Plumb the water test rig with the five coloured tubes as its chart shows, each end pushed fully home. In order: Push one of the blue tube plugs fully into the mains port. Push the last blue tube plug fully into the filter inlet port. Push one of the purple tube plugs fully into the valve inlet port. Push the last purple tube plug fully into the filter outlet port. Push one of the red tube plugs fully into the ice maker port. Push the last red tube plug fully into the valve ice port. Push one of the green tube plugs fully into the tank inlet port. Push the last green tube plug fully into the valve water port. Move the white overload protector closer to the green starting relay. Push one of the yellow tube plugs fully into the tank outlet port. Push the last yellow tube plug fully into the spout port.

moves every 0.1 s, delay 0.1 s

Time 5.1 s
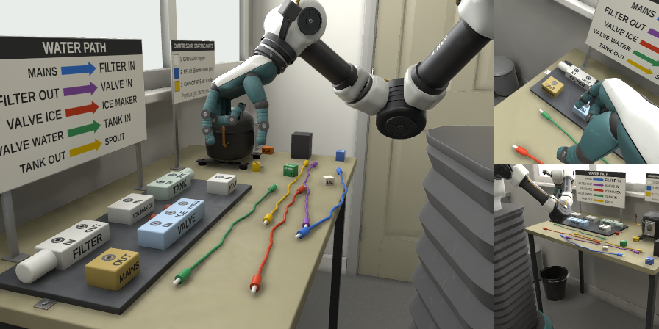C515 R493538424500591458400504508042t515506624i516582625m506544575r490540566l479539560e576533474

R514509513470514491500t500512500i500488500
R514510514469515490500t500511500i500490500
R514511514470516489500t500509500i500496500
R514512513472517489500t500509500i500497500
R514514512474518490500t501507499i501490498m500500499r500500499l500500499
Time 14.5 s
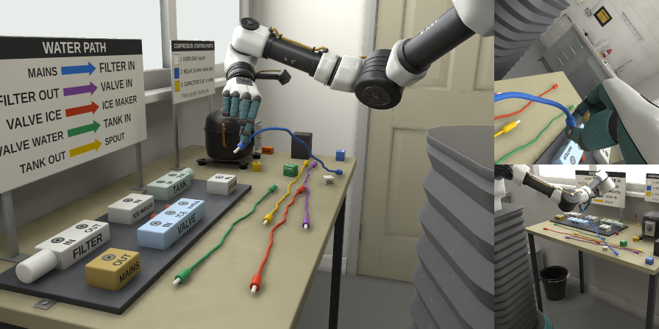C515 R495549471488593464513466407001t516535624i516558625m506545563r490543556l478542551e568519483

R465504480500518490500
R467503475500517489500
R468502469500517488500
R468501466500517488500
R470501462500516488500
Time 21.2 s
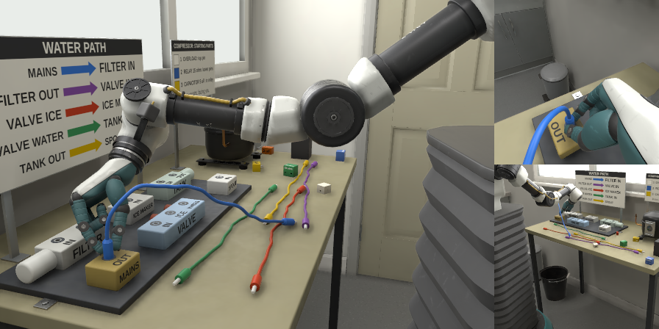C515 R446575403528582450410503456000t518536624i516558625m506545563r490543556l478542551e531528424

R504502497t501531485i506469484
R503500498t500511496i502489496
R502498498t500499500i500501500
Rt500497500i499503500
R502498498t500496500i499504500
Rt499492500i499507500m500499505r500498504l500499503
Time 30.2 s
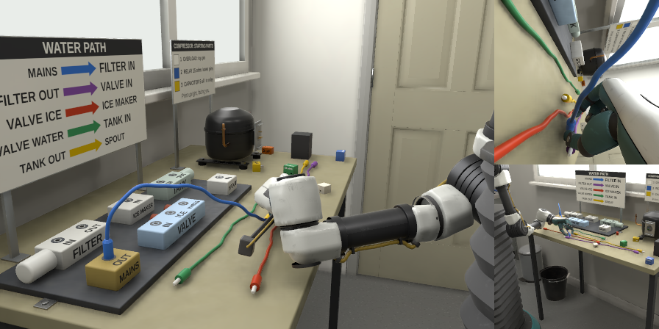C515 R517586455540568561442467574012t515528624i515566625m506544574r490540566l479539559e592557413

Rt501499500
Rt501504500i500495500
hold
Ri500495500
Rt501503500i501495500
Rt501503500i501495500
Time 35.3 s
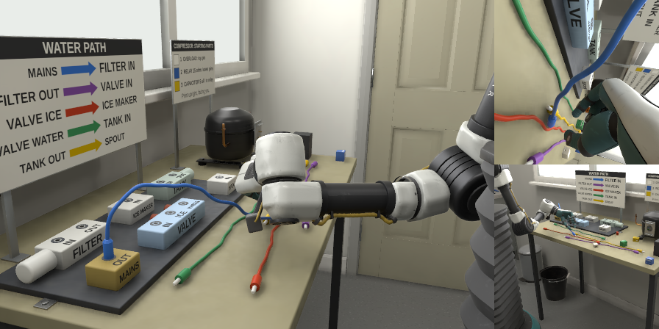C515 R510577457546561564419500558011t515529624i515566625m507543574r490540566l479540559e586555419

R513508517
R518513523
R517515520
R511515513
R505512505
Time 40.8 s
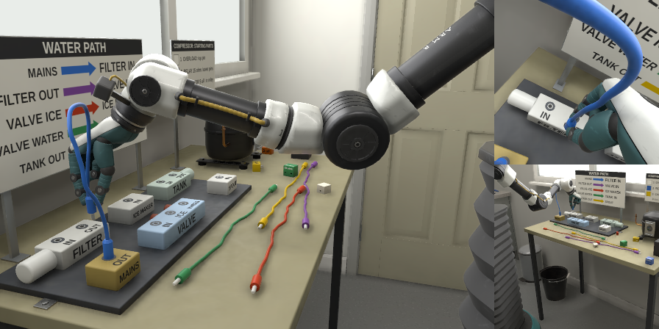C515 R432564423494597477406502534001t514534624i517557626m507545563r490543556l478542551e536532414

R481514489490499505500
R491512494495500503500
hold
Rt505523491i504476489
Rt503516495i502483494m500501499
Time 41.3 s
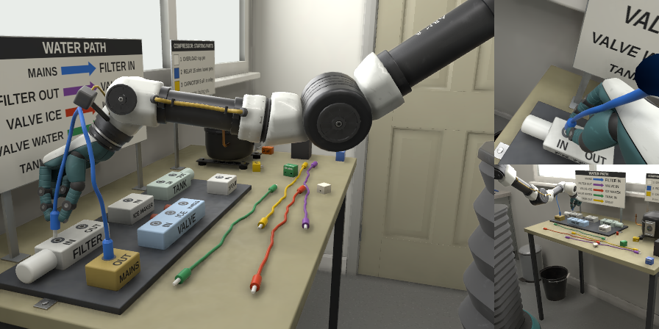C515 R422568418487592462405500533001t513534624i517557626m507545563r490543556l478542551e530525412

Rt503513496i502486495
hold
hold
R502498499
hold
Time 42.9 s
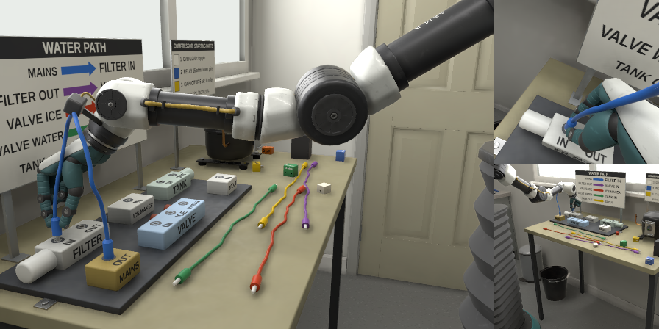C515 R422571417493594468406504533003t514534624i516557626m507546562r490543556l478542551e528523409

Rt503516495i503483494
Rt503519494i503480493m500499501
Rt504521493i504478491
Rt504524491i505476489
R502500499t506535484i508465481
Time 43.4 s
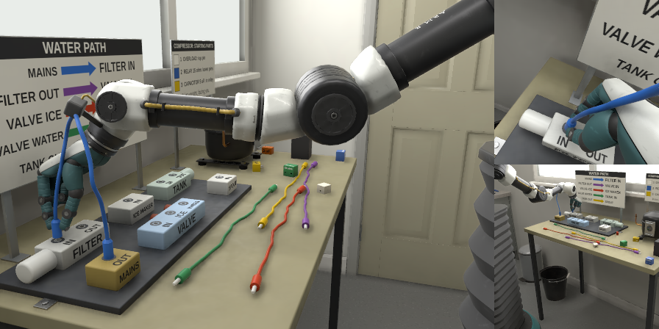C515 R422571417493594468406504533002t514534625i516557626m507545563r490543556l478542551e528523409

R503502498t507542477i509459474
R503505498t507543477
R503508498i510459473
R503509498i509458473
R504510498
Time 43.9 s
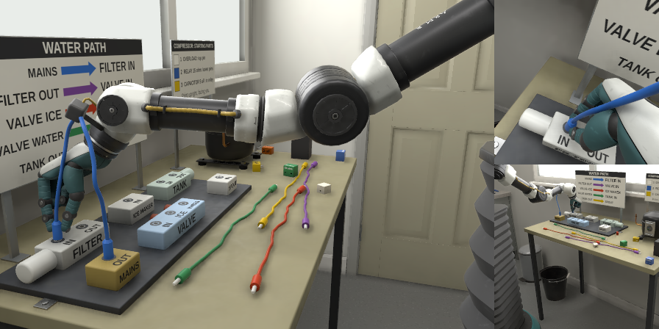C515 R422573418492594468406503533000t508545621i517555625m507545563r490543556l478542551e528523409

R506509496t510522487i508462475
hold
hold
Rt511520487
Ri507466477
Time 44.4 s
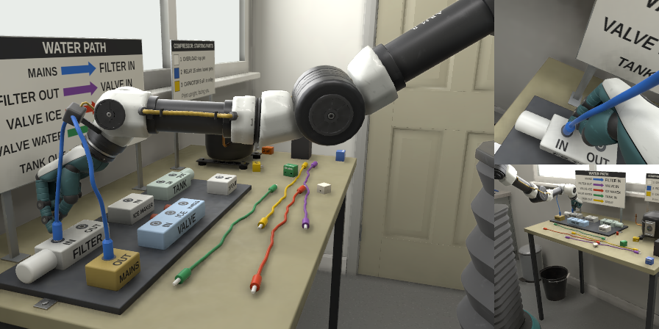C515 R420574418491594468406502533000t509555617i518549623m507546563r490543556l478542551e528522409

hold
R509504496
R507502496t510519488
R505500497t509510495i505476486m500500502r500499502l500499501
R505498497t507490504i500498497m499498507r500499503l501498505
R505498498t505475507i498515501m499498509r500498508
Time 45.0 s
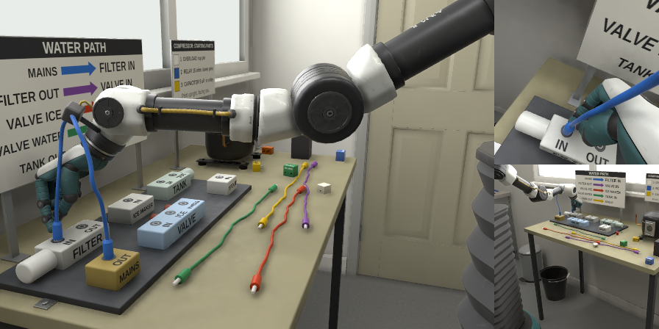C515 R420573418492594468406503533000t508554617i517549624m507546563r490542557l478541552e527522408

R505498498t505476507i498517502m500499505r500499505l500499504
Rt506479506i498513502m500500502
Rt507486503m500500502r500500502l500500502
Rt504494501
R500497499t501499500m500500502r500500502l501500502
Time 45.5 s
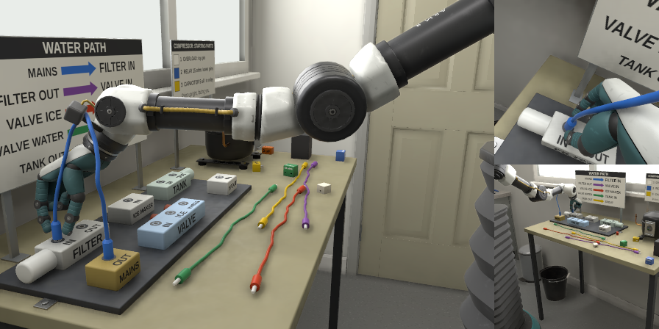C515 R421573418493594468406504533012t515527625i515565625m506544572r490541563l478540557e527521408

Rm500500502r500500502
hold
Rr500499501l500499501
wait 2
R502497500
hold
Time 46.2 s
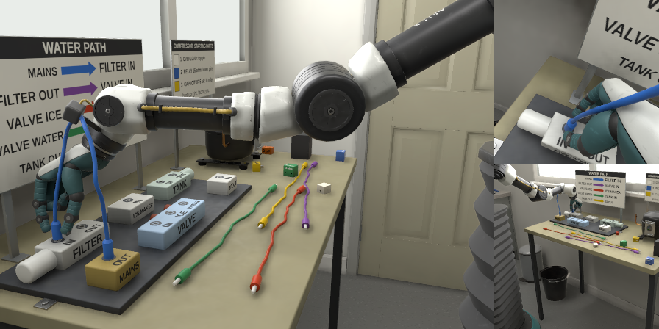C515 R421573418493594468406504533012t515527625i515566625m506544574r490540566l478539559e527521408

hold
R502498499
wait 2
R503496498500500502500
R505495498501500503500
R506495498501500503500
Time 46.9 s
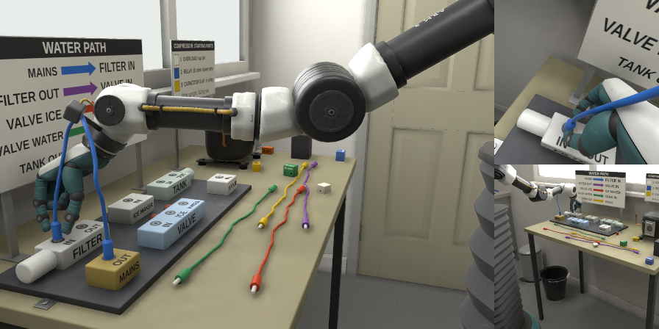C515 R421573418492594468406503533012t515527625i515566625m506544574r490540566l478539560e527522409

R504495498
R503497498500500501500
R502497499
hold
Rt500506500i500495500
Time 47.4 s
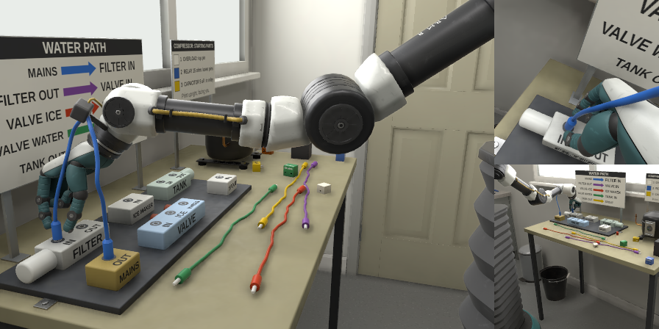C515 R422572417489594469406500533012t515527625i515566625m506544574r490540566l478539560e530526409

hold
Rt500506500i501494500
Rt500505500i501494500
Rt500505500i500499500
Rt500501499i500497499
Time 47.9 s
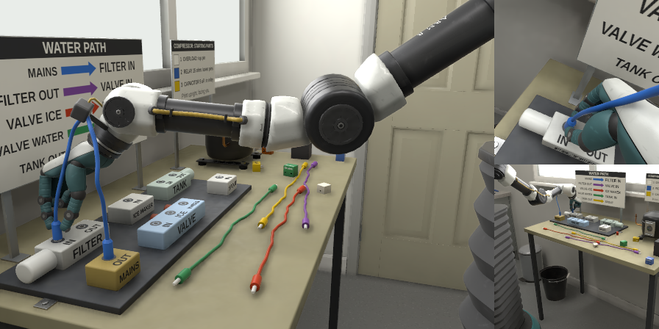C515 R422572417489594469406500533004t515534625i516561626m506544574r490540566l478539560e530526409

Rt501516494i503482493m500500499r500500499l501500499
Rt503531485i506468484m500500497r500500497l501500497
Rt506540477i509460475
Rt506539478m500500497r500500497l501501497
Rt505532484i507466482m500500497r500500497l501501497
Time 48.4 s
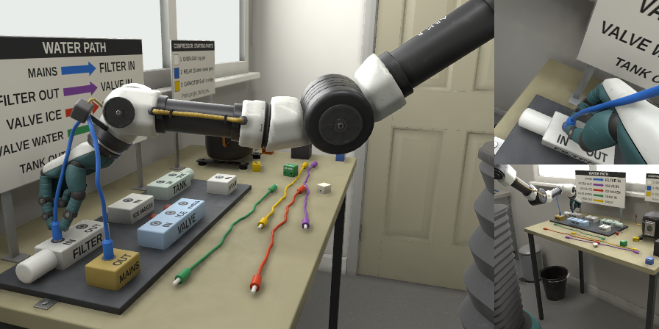C515 R422572417489594469406500533000t515537623i516559625m506544572r490540563l479539557e530526409

Rt503524490i505473488m500500497
Rt503517494i504480492m500500497r500500497l500500498
Rm500500497r500501497l500500498
Rm500500497l500500498
Rt503522491i501475489m500500497r500501498l500501498
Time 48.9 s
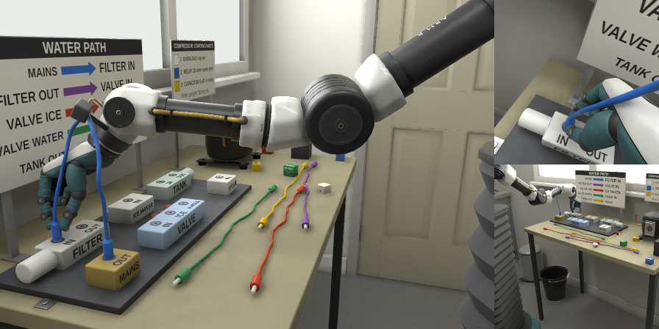C515 R423572418489594469406500533000t515537624i520559626m506544567r490540559l479540553e530526409

Rt504526489i501471486m500500497r500501498
Rt505524490i502473487m500500497l500501499
Rt506517494i502480492m500501498r500501498l500501499
hold
Rr499501499
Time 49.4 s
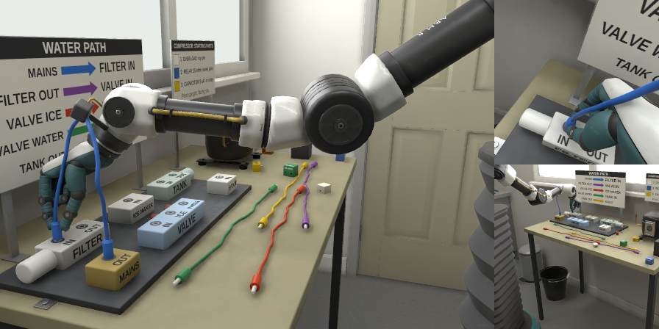C515 R422572417489594469406500533000t514536624i516559626m507545563r490542556l478541551e530526409

Rt506518493r499502500
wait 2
R501500499
R502502499
R502504498t506520492i503478491
R503506498t506524490i504474488
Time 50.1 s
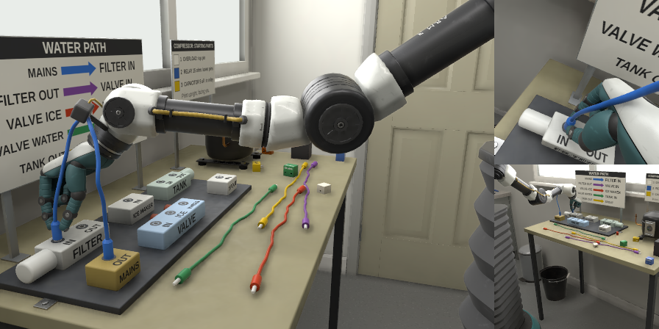C515 R422572417489594469406500533001t515536624i516559626m506545563r490543556l478542551e530526409

R503508498t506528487i504470485
R503509498t506531485i505467482
Rt507534482i506464479
Rt508538479i508461476
hold
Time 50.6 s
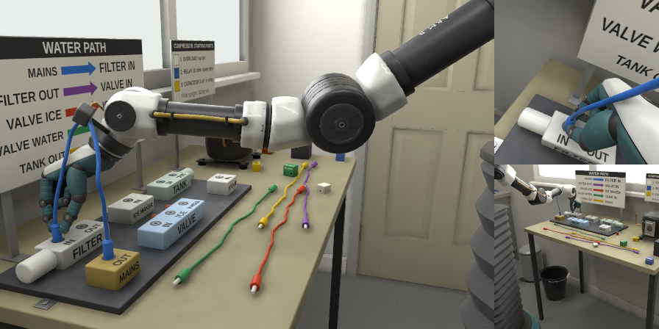C515 R422573418488594469406499533000t515537624i516558625m506545563r490543556l478542551e530526409

hold
R502503496t506537479
R501500496t503528486i506470484
R500495492t501503499i501495498m500500502r500499502l501499502
R500493493t499486503i498512502m500499507r500498506l501498505
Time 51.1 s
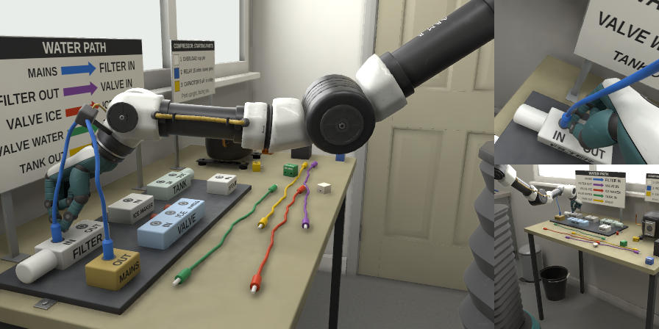C515 R423574419489594469406500533000t517544621i517553624m507545563r490543556l478542551e531526410

R500493493t499484503i498512502m500499505r500499504l500499504
R500494494t499485502i498512501m500497505r500498505l500499502
Ri499507500m500499504r500499504l500500502
R503497502500499501500t500498500i500502500m500499504r500498503
R507496511500495503500i500499500r500500502
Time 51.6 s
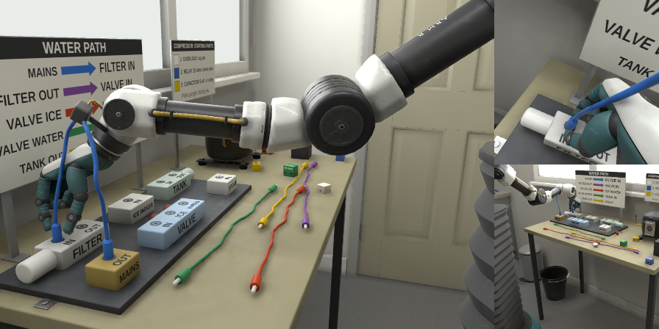C515 R423572417489594469405500533012t515527624i515568625m507542571r490541564l478540556e530526409

R512494518501490505500m500500502r500500502l500500502
R515492518502485507500
R517493512503483508500m500501501
R517494506504482509500m499501501l501500501
R517495503504481509500
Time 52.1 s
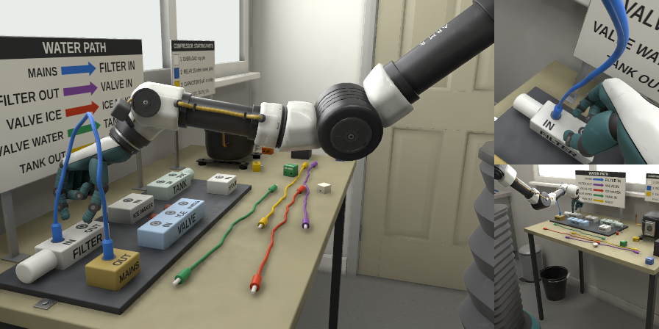C515 R428570424486594469401490513012t515528624i515566625m507543573r490540566l478540558e537530419

R517495500504481509500
R517495498504482509500l500499501
R518495496504482509500
R519495495504482509500
R520496494504481509500
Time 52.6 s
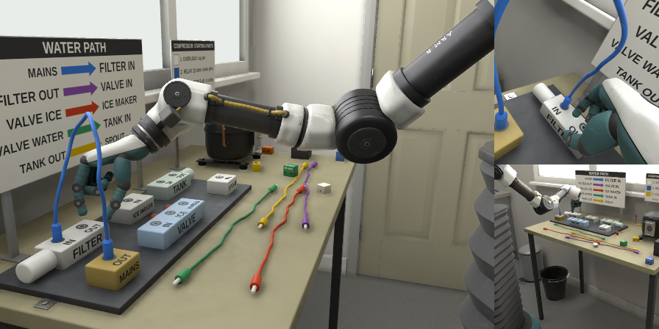C515 R436569424481594471405475480012t515528624i515566625m506543574r490540566l478539560e546534429

R520496493504481509500
R520496492504481509500
R521497491504482509500
R522499490504482509500
R523500490503482508500
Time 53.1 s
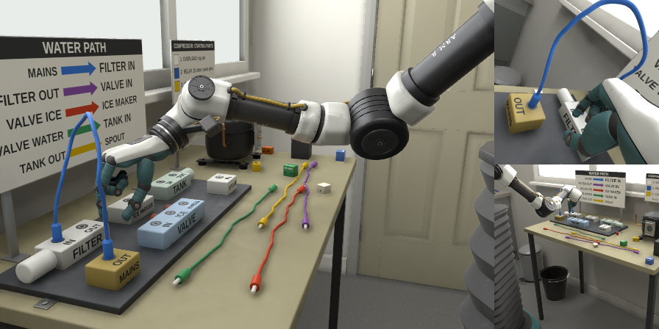C515 R446568420475593472421464450012t515528624i515566625m506543574r490540566l478539560e554535438

R524500490503481508500
R524500491503481508500
R525501491503481509500
R525502491502481509500
R525502491502481509500
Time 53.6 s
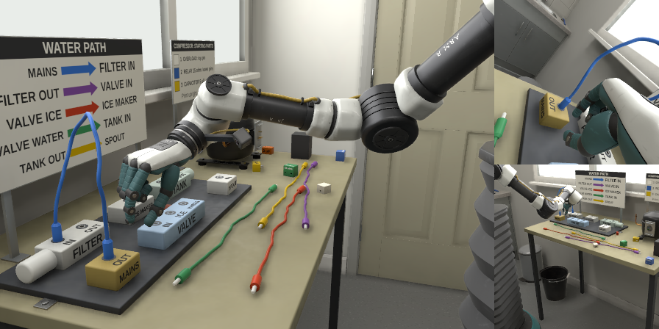C515 R457569416471590468447458426012t515528624i515566625m506543574r490540566l478539560e560534445

R526502492502481509500
R526502493502482509500
R526503493502482510500
R525502493502482510500
R525502494502482510500
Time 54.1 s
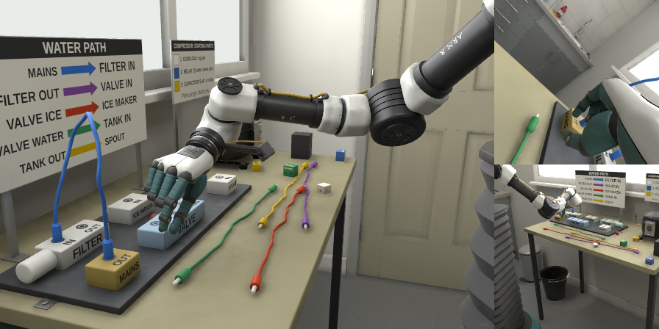C515 R469571412468587462480455413012t515528624i515566625m506543574r490540566l478539560e565532450

R524502495501482510500
R524503495501482510500
R524502495502482511500
R524502495503482511500
R524503495503482511500
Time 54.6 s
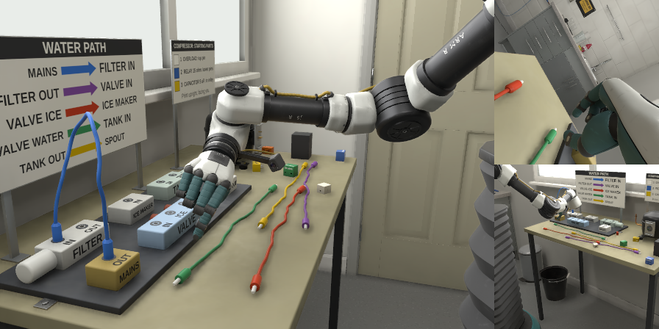C515 R481572410465582455515457411012t515528624i515566625m506543574r490540566l478539560e568530453

R524503495503482510500
R524503495503482510500
R524502496503482510500
R523502496503482510500
R523502496503482510500
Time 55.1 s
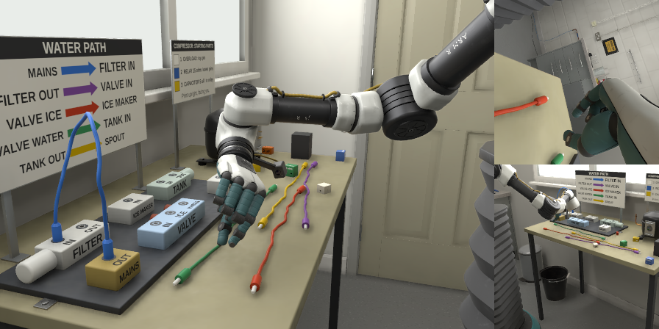C515 R492574408465578448548467419012t515528624i515566625m506543574r490540566l478539560e572530455

R523502496503482510500
R523502496502482510500
R524501496502482510500
R523500496501482510500
R524499496500481509500
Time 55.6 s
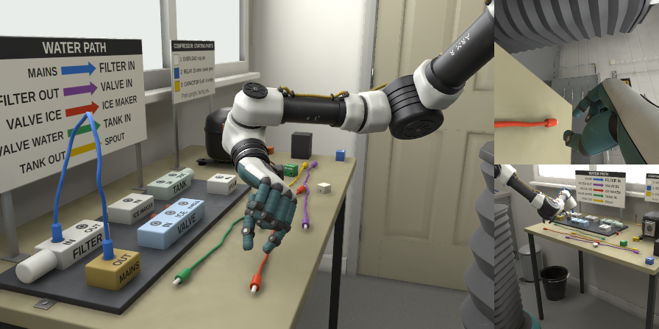C515 R504576406469574441576482437012t515528624i515566625m506543574r490540566l478539560e575530456

R524499496499481509500
R524498495498482509500
R525496495497482509500
R525494494495482508500
R525493494494482507500
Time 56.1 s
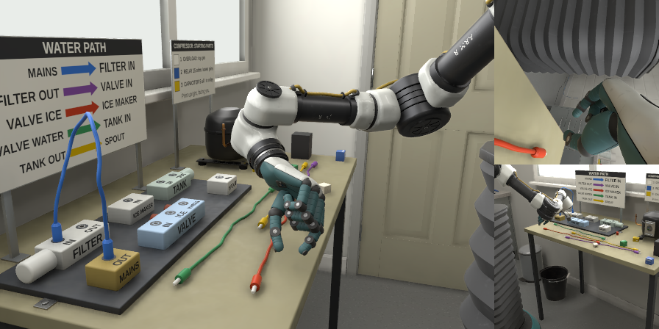C515 R516575403478568430593494464012t515528624i515566625m506543574r490540566l478539560e578529458

R522493494493484506500
R518493495493487505500
R511495496
R504497497498497501500
hold
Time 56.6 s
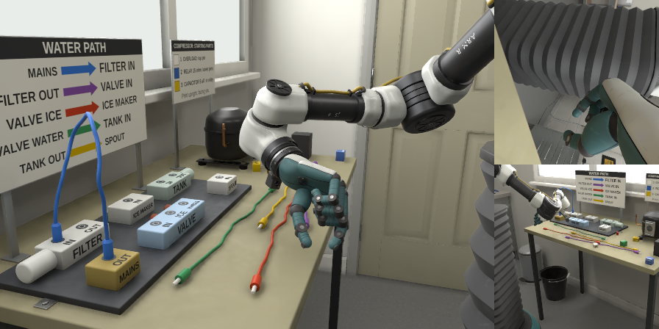C515 R525572401488559420599500485012t515528624i515566625m506543574r490540566l478539560e581528460

R500498499500500500500
hold
hold
R500499499
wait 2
R498500499
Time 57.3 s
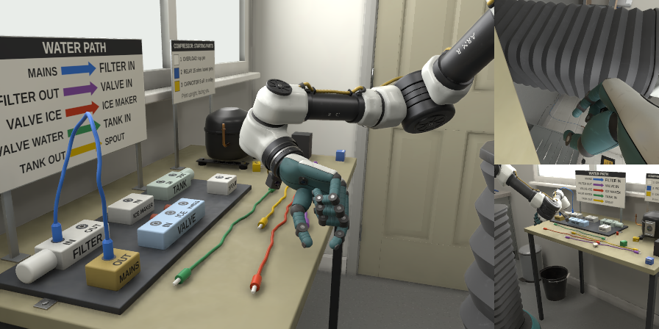C515 R525572401488559420599500485012t515528624i515566625m506543574r490540566l478539560e581528460

hold
R499500498
hold
hold
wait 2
B499496500
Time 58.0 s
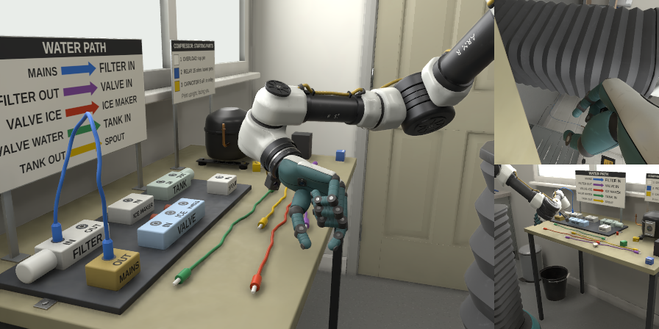C515 R525572401488559420599500485012t515528624i515566625m506543574r490540566l478539560e581529459

B497489500
R500499501 B496482500
B495475500
B493470500
B492465501
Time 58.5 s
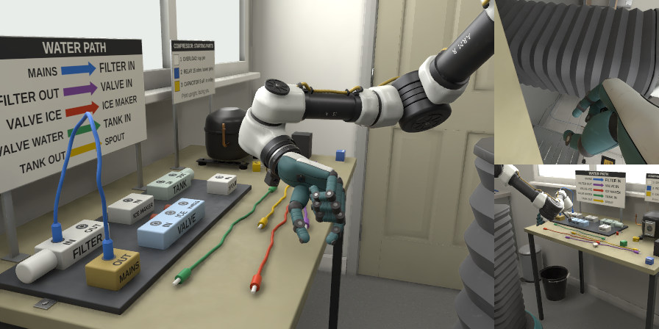C515 R525572407488559420599500485012t515528624i515566625m506543574r490540566l478539560e581529466

B491461501
B490458500
B490457500
B490457500
B490457501
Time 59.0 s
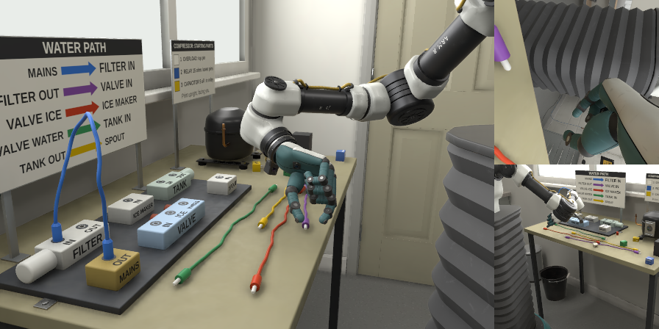C515 R525572428488559420599500485012t515528624i515566625m506543574r490540566l478539560e581529486

B490459500
B491462500
B493467500
B494472501
B495478501
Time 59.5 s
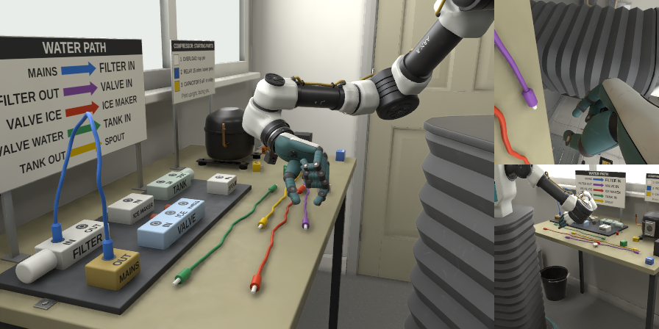C515 R526572449488558420599500485012t515528624i515566625m506543574r490540566l478539560e582529507

B496484500
B498491500
hold
hold
hold
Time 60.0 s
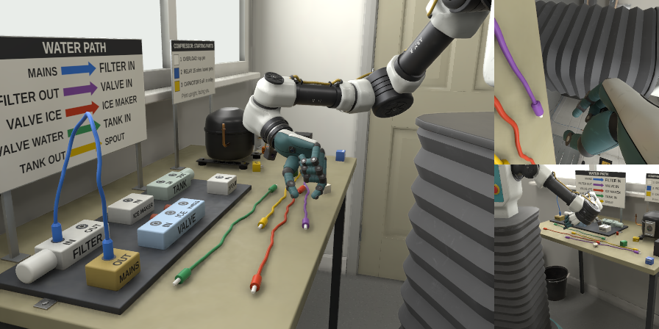C515 R527572456488559420599500485012t515528624i515566625m506543574r490540566l478539560e582529514

hold
hold
R503503513
R505508523
R506516525
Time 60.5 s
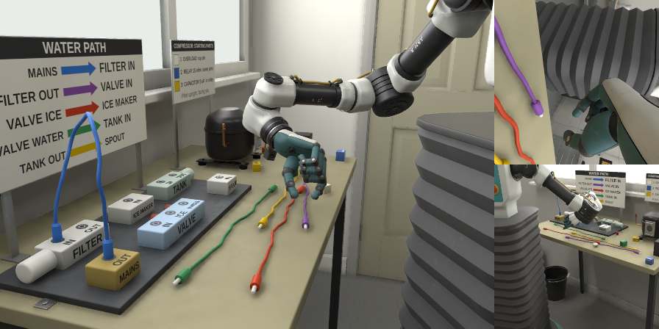C515 R527573457488559420599500485012t515528624i515566625m506543574r490540566l478539560e582528515

R506520518
R504515509
R502506502501499500500
R500500499
hold
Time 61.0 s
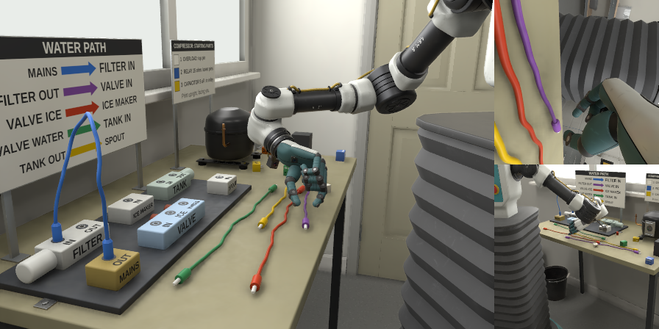C515 R529580466488559420599500486012t515528624i515566625m506543574r490540566l478539560e584527516

hold
R499506492500501500500
R498513485
R498517482
R498516485
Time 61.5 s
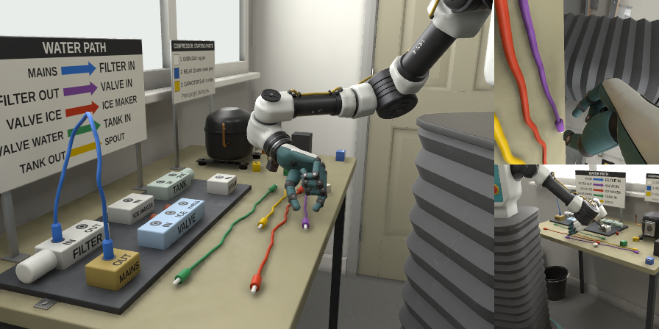C515 R529583463488559420599500485012t515528624i515566625m506543574r490540566l478539560e584531513

R499512491
R499507495
R500502499
Rt500499500
Rt501504500i501495500
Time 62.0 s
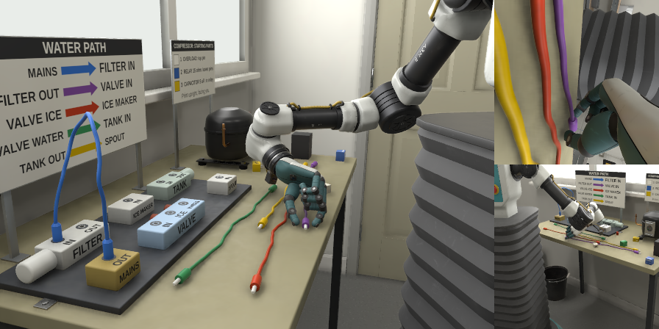C515 R528588459488559420599500485012t514528624i515566625m506543574r490540566l478539560e584537507

hold
Ri501495500
Rt501504500i501493499
Rt500504500
Ri501493499
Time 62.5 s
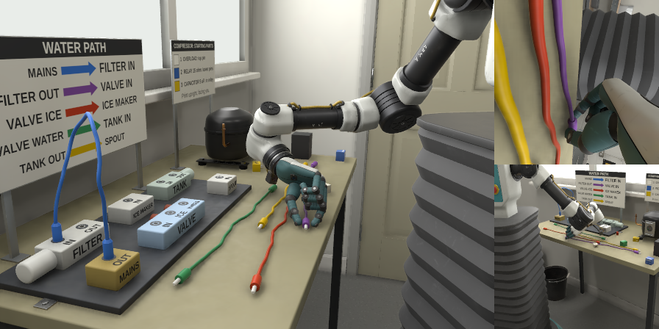C515 R528588459488559420599500486005t515532624i515562626m506543574r490540566l478539560e584537507

Rt500504500i501494500
Rt501503499i501495499
R499500499t502513496i503486495m500500498r500500498l501501498
Rt503522491i505477489m501500497r500500497
Rt503524490i505475488l501501497
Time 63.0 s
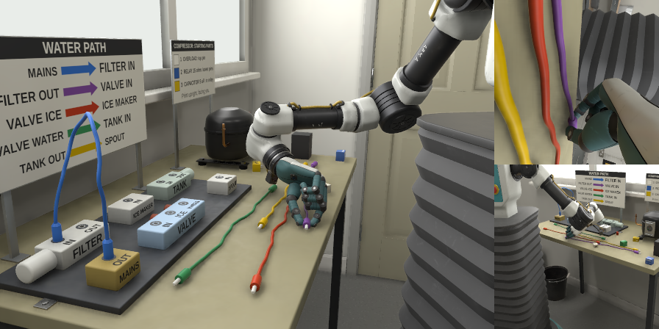C515 R528588459488558420599500486001t515535624i516560626m506543573r490540565l479539559e584537507

Ri501474488m500500497r500500497
Ri497476489m500500497r500500497l501500498
Rt507523491m500500497r500500497l500500498
Ri503475489m500500497r500500497l500500498
hold
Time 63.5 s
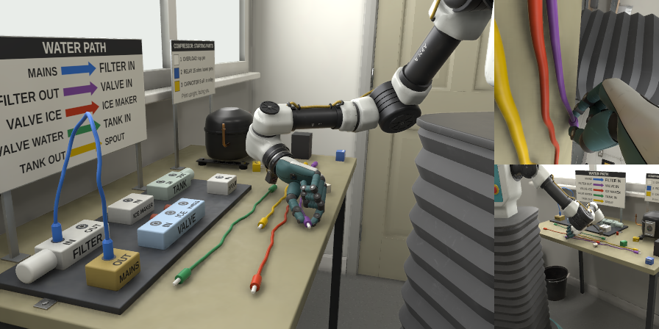C515 R528587459489558419599500486000t511537623i518560625m507543568r490540561l479540555e584537507

Rm500500497r500501497l500501498
hold
Rt506523491m500500497r500501498l500501498
hold
Rt503512496i502486495m500500499
